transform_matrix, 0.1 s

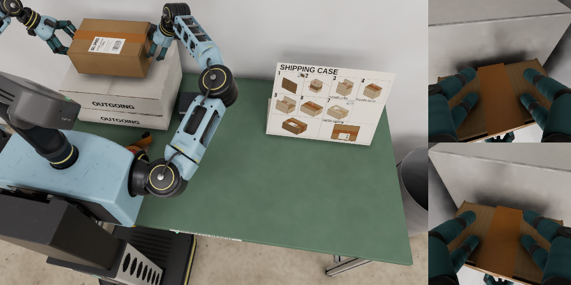R 606 -21 300, 17 54 -83, -96 -9 -26, 57, tips 19 -37 131, 19 37 131, -19 37 131, -19 -37 131. L 576 299 298, 26 -50 -83, 96 9 25, 58, tips 19 37 131, 19 -37 131, -19 -38 131, -19 37 130. Base. Camera -188 -427 1062, 49 12 -86, 20 -98 -2
right matrix: 0.217 -0.961 0.170 0.606 -0.838 -0.094 0.537 -0.021 -0.500 -0.260 -0.826 0.300; gripper: 0.057; thumb: 0.019 -0.037 0.131; index: 0.019 0.037 0.131; middle: -0.019 0.037 0.131; ring: -0.019 -0.037 0.131
left matrix: 0.047 0.965 0.259 0.576 0.860 0.093 -0.502 0.299 -0.508 0.247 -0.825 0.298; gripper: 0.058; thumb: 0.019 0.037 0.131; index: 0.019 -0.037 0.131; middle: -0.019 -0.038 0.131; ring: -0.019 0.037 0.130
base: 0.000 0.000 0.000

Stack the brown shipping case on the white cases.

right matrix: 0.210 -0.963 0.170 0.603 -0.833 -0.085 0.547 -0.013 -0.512 -0.256 -0.820 0.283; gripper: 0.058; middle: -0.019 0.033 0.131; ring: -0.019 -0.038 0.131
left matrix: 0.060 0.963 0.262 0.576 0.855 0.085 -0.512 0.289 -0.515 0.255 -0.818 0.282; thumb: 0.019 0.038 0.131; middle: -0.019 -0.034 0.131; ring: -0.019 0.033 0.131
